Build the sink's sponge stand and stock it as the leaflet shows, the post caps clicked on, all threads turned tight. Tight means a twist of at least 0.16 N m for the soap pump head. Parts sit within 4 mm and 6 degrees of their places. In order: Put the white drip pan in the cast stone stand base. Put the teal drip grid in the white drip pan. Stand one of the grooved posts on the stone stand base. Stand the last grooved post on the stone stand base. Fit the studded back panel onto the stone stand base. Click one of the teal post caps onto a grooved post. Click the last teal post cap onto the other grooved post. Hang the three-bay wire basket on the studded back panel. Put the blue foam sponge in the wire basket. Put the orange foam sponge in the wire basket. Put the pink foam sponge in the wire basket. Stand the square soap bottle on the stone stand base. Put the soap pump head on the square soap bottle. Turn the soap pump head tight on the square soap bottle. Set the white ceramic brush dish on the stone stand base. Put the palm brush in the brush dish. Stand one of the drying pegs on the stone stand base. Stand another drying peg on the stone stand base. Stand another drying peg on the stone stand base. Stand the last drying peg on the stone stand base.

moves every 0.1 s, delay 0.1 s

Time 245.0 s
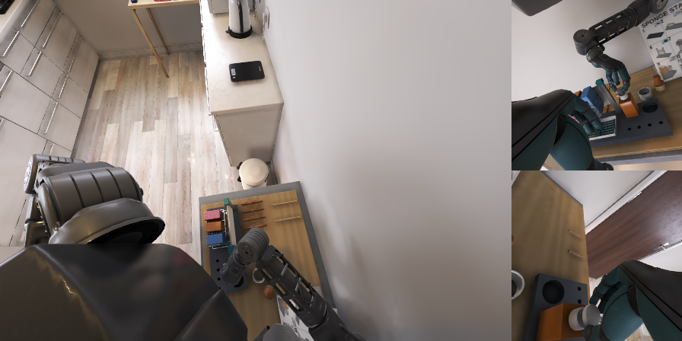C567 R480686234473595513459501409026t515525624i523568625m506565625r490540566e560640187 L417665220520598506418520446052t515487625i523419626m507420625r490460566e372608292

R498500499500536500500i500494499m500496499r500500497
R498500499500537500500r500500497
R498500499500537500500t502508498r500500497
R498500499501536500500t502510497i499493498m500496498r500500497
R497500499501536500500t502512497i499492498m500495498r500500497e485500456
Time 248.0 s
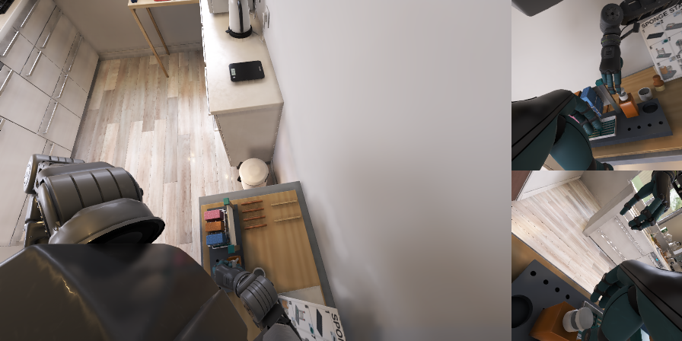C567 R480682233499595531400502491039t515520625i524574625m506574625r490540566e553641148 L417665220520598506418520446052t515487625i523420626m507420625r490460566e372608293

R502500501499447501500e516500562
R503500502499447501500
R503500502499448500500
R502500503499448500500
R500499503499451500500
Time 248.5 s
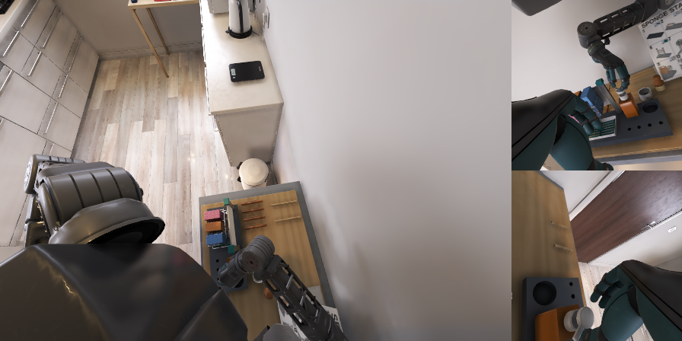C567 R480682233474595517449502414039t515520625i524574625m506574625r490540566e561641179 L417666220520598506418520446052t515487625i523419626m507420625r490460566e372608292

R500499502499469500500e496491541
R501500501499488499500
hold
hold
hold
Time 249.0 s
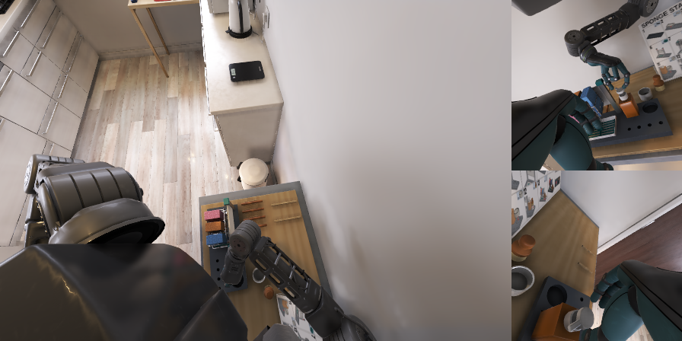C567 R480682233471595505485501401039t515520625i524574625m506574625r490540566e559637197 L417665220520598506418520446052t515487625i523419626m507420625r490460566e372608292

hold
R499507500500501501500t500505500i500496500m500496500
R499513499
R500510499500502500500t500505500i500496500m500495500
R500504500500503500500t500505500i500496500m500496500
R500500500500503500500t500505500i500496500m500496500
